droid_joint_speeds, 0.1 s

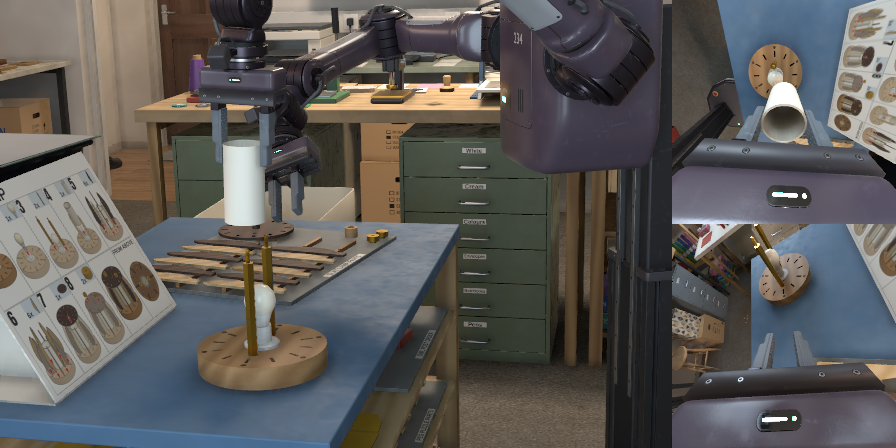R joints 92 58 -103 107 -35 24 -88, 497 -74 166, 8 76 -65, 84 -40 -36, 27. L joints 131 20 -129 76 -77 41 19, 577 174 304, 4 -2 -100, 87 -48 4, 56. Torso joints 773. Base. Camera 668 1697 574, -14 -96 -24, -99 15 -4

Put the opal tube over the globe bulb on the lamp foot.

[0.00, 0.00, 0.00, 0.01, 0.00, 0.00, 0.00, 0.75, -0.05, 0.13, -0.11, 0.24, 0.10, -0.13, 0.44, 0.54, -0.002, 0.000, 0.000, 0.00]
